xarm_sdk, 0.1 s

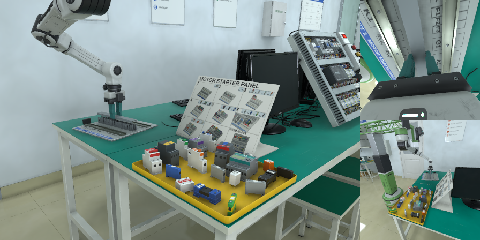R 593 366 68, 0 0 -100, 98 20 0, 30. Base. Camera -68 -880 418, 63 73 -26, 75 -66 0
arm.set_servo_cartesian([593.0, 365.6, 67.5, 179.9, 0.0, 101.7])
arm.set_gripper_position(274)
base.move(0.0, 0.0, 0.0)

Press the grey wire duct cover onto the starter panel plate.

arm.set_servo_cartesian([592.9, 365.4, 66.2, 179.9, -0.1, 101.8])
arm.set_gripper_position(0)
